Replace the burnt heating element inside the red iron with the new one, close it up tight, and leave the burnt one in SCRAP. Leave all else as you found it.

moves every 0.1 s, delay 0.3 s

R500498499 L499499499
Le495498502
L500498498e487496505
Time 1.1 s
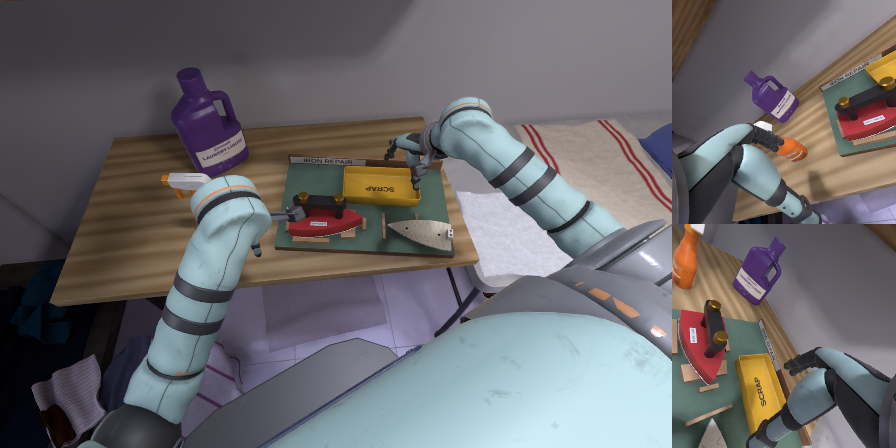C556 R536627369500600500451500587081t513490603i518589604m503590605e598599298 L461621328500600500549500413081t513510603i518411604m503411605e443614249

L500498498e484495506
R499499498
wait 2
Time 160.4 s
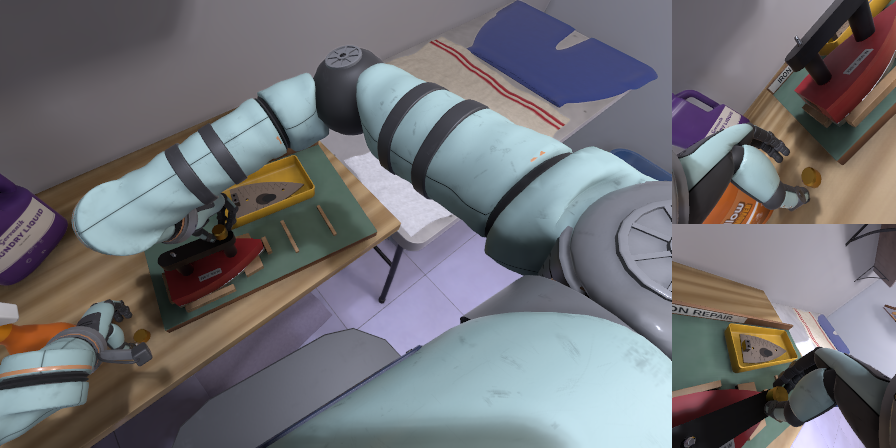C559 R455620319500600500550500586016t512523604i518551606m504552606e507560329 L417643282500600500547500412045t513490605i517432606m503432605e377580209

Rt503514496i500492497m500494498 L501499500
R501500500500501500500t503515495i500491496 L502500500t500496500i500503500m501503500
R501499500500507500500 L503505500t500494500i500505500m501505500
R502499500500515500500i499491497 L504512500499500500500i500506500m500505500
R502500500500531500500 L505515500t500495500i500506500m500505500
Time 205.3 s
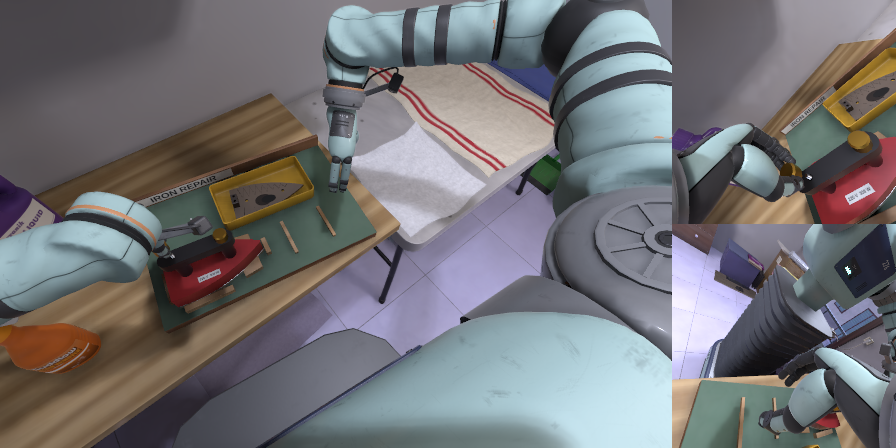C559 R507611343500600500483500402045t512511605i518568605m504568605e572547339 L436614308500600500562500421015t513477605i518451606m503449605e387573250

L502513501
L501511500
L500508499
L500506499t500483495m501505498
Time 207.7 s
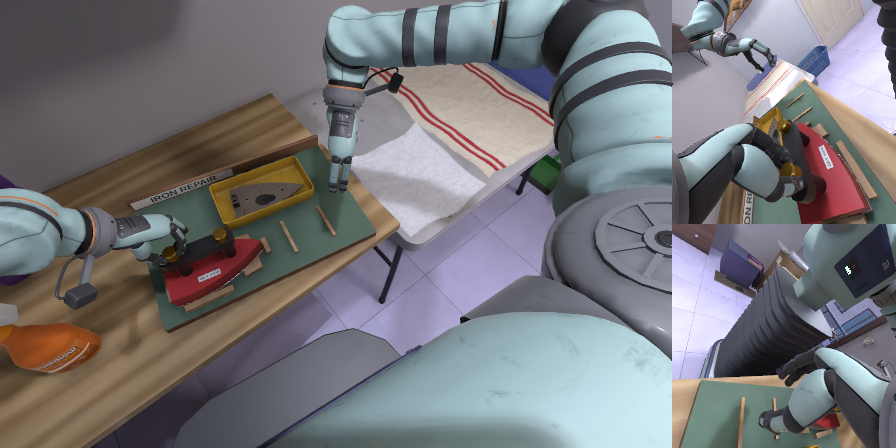C559 R507611343500600500483500402045t512511605i518568605m504568605e572547339 L437621308500600501427500432015t514477604i518451606m504449605e376562236

L499500499500534500500t500483495
L499500499500541500500
L499500498500547500500
L499500499500551501500
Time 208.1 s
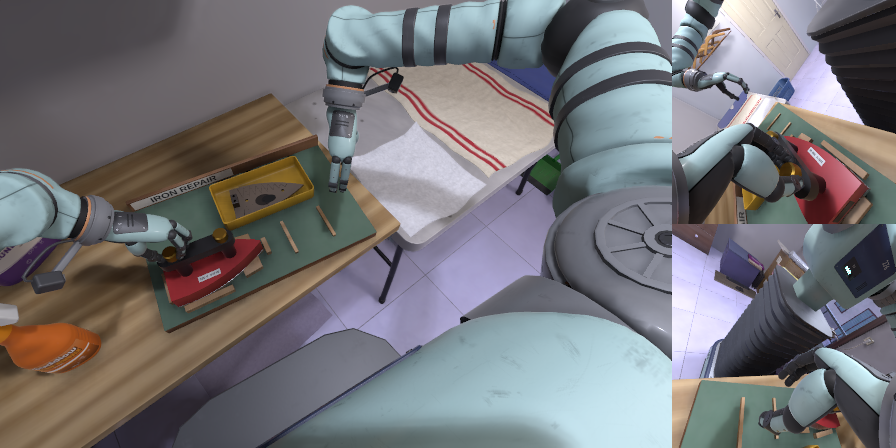C559 R507611343500600500483500402045t512511605i518568605m504568605e572547339 L437622308500600501405500468014t514476604i518450606m504449605e378563240

L499500499500553501500
L499500499500553501500
L499500500500553501500
L499499500500554501500
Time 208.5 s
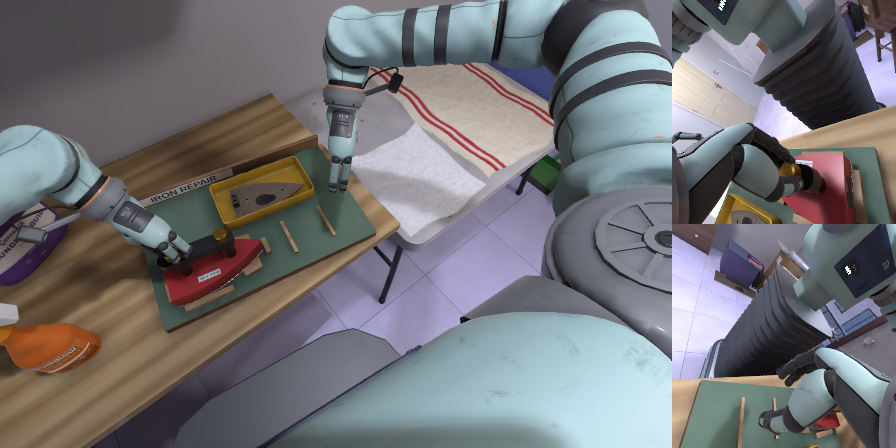C559 R507611343500600500483500402045t512511605i518568605m504568605e572547339 L436622308500600501408500539015t513477604i518450606m504448605e385565252

L499499500500554501500
L499500500500554501500
L500500501500554501500e521490517
L500499501500554501500e517483515
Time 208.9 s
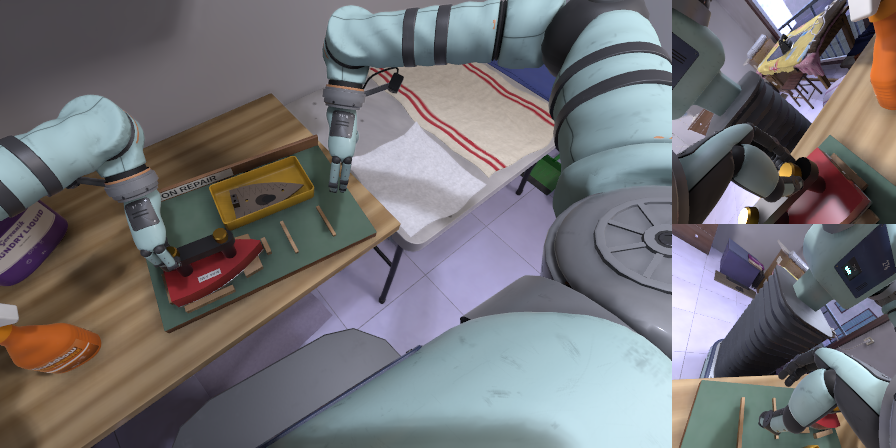C559 R507611343500600500483500402045t512511605i518568605m504568605e572547339 L436622308501600501464499593015t513477604i518450606m504448605e397563266

L500499501500554500500e511484510
L500500501500554500500e505489505
L501499500500554501500e499494501
L501499500500553501500
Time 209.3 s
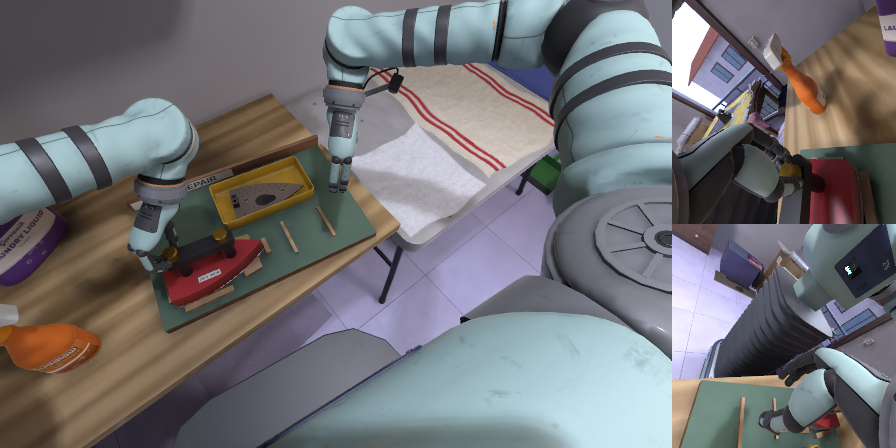C559 R507611343500600500483500402045t512511605i518568605m504568605e572547339 L435622308501600501543499590015t513476604i518450606m504448605e405557273

R499498499 L501500500500551500500e486517488
L501499499500542500500
L500499499500531500500
L500499499501517500500
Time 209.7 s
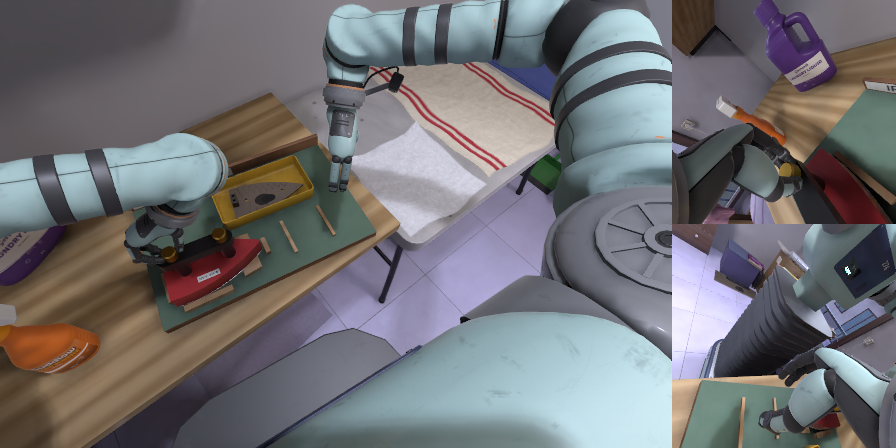C559 R507611343500600500483500402045t512511605i518568605m504568605e572547339 L435621309500600500595500531015t512476604i518450606m504448605e405555273

hold
hold
Lt501488497i499509497m500505498
L500500499500499500500t500496499i500503499m500502499
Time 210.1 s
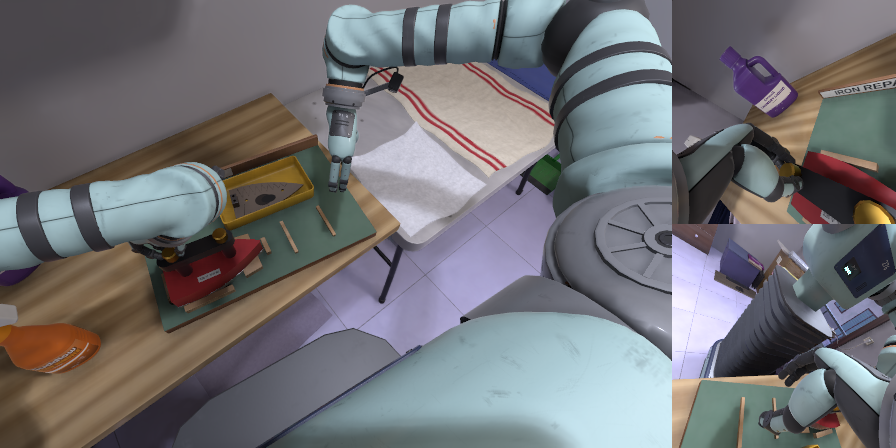C559 R506611343500600500483500402045t512511605i518568605m504568605e572547339 L436621309500600500600500493015t513477604i518451606m504448605e399562268

L500500499500497500500t500501500i500499500m500499500
L500499498500492500500t500501500m500498500
L499500498500474500500t500501500i500498500m500498500
L499500498500455499500t500502500i500498500m500498500
L499498498500448499500t501505500i500493500m500495500
